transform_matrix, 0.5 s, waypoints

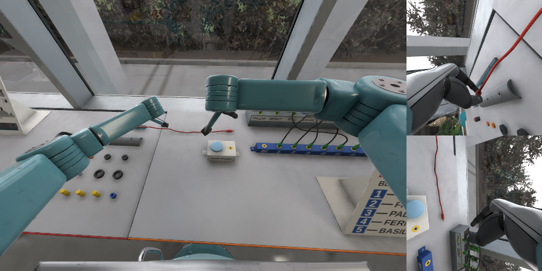R 539 -103 215, 22 -59 -78, 93 37 -2, 10, tips 15 29 124, 15 64 125, 6 44 74. L 600 331 76, -25 64 -72, -93 -37 0, 3, tips 13 -34 124, 16 -59 126, 6 -45 65. Base. Head 0 50. Camera 147 -1 554, 64 0 -77, 0 -100 0
right matrix: -0.305 0.927 0.218 0.539 0.717 0.374 -0.587 -0.103 -0.626 -0.022 -0.779 0.215; gripper: 0.010; thumb: 0.015 0.029 0.124; index: 0.015 0.064 0.125; middle: 0.006 0.044 0.074
left matrix: 0.270 -0.929 -0.252 0.600 -0.672 -0.369 0.642 0.331 -0.690 -0.005 -0.724 0.076; gripper: 0.003; thumb: 0.013 -0.034 0.124; index: 0.016 -0.059 0.126; middle: 0.006 -0.045 0.065
base: 0.000 0.000 0.000
head: 0.000 0.871

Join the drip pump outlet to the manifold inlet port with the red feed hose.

right matrix: 0.100 0.995 0.015 0.635 0.701 -0.059 -0.711 -0.128 -0.706 0.082 -0.703 0.047; gripper: 0.011; index: 0.015 0.065 0.125; middle: 0.006 0.044 0.073
left matrix: 0.011 -0.994 0.105 0.627 -0.710 0.066 0.701 0.316 -0.704 -0.082 -0.706 0.117; gripper: 0.000; thumb: 0.014 -0.040 0.123; index: 0.016 -0.052 0.124
